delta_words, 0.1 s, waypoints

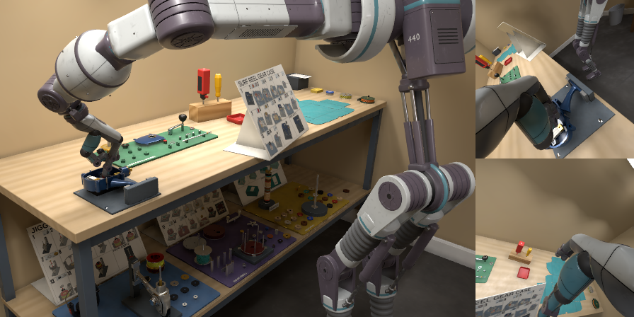R 166 17 1769, 0 100 0, -43 0 90, 119, tips 21 -14 152, 30 130 154, 6 130 155. L -364 511 1166, -9 99 -8, -75 -12 -65, 0, tips 29 -54 100, 25 -62 154, 8 -54 93. Base. Camera 584, 1 37 93, 100 -3 0

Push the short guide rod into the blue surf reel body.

R right 0 tipaway 0t500500500 L away 1 tipnear 1 ccw 2 tipleft 1t500500499i499492501m500500500 B500500500
